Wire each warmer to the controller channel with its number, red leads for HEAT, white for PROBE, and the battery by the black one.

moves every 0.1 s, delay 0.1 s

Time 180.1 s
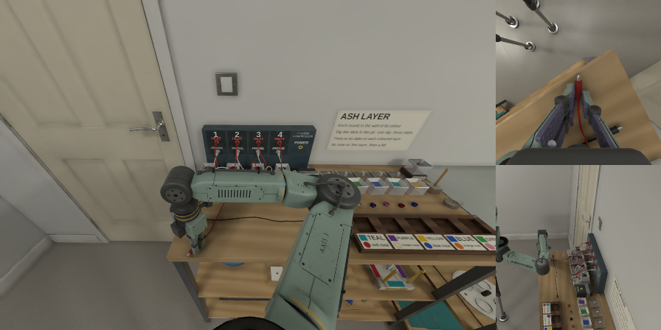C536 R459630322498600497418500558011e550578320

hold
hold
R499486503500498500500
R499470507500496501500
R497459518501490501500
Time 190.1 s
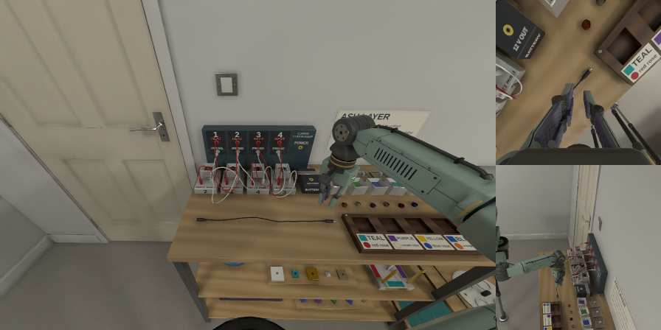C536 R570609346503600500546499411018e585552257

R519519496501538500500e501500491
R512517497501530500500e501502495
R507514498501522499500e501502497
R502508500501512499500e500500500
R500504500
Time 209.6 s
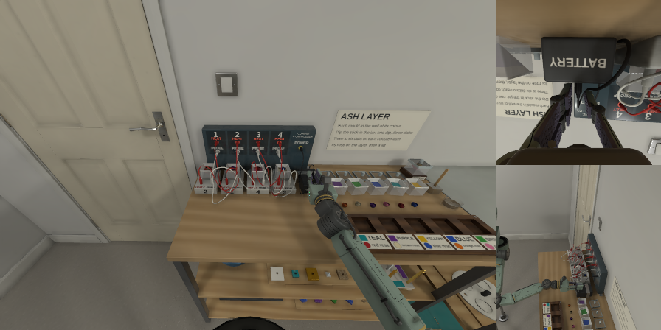C536 R569614387509506599400502509021e582621238

hold
hold
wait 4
R499500493
R499498486
R500492481498501501500e502492483
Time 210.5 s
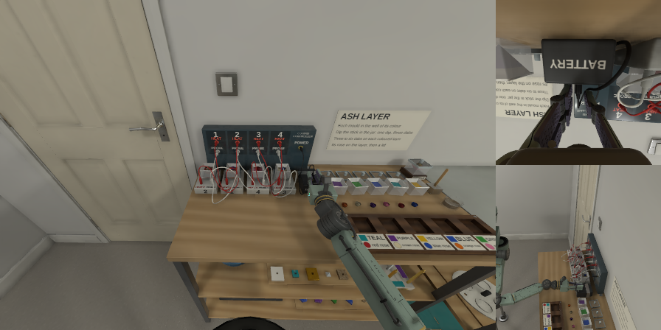C536 R569614384509506599400502509021e582621235

R500485478497503501511e505483482
R502476473494506501500e509470481
R504469469492508501522e511458481
R506465470492509502500e512451482
R509463474493509502519e510447486
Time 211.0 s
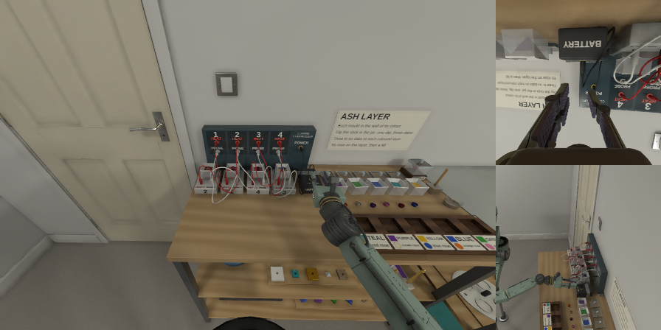C536 R570603371518515597402501518041e586604226

R510464480494507501500e506453490
R510466484496506500520e503459491
R508474489498504500500e501470491
R507482493499502500500e499478494
R504490497499501500500e500491496
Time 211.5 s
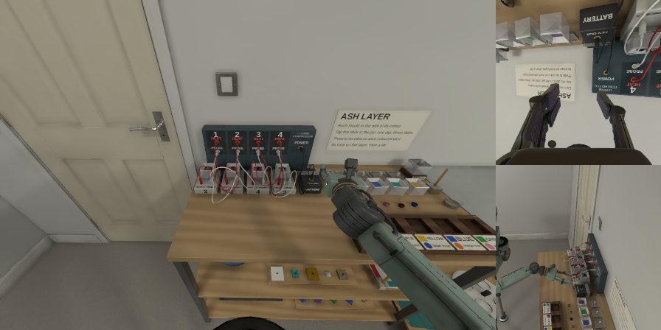C536 R574586362528523593404501528068e587585221

Re500499501
hold
hold
hold
hold
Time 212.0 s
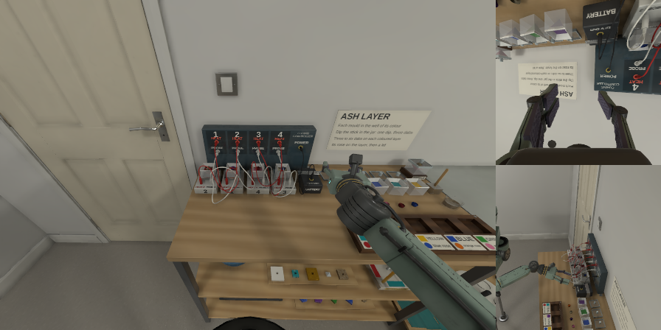C536 R575585362528524593404501529068e587584221

hold
hold
hold
hold
hold
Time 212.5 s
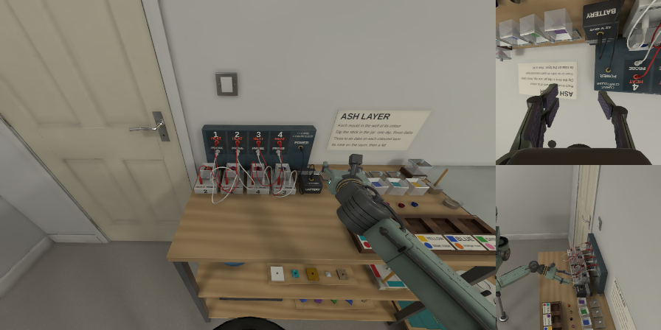C536 R575585362528524593404501529068e587584221

hold
hold
hold
hold
hold
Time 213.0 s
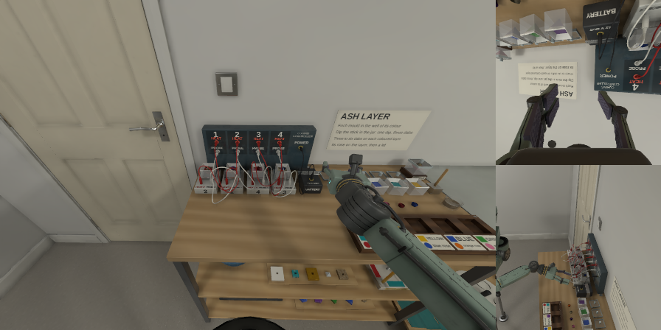C536 R575585362528524593404501529068e587584221

done
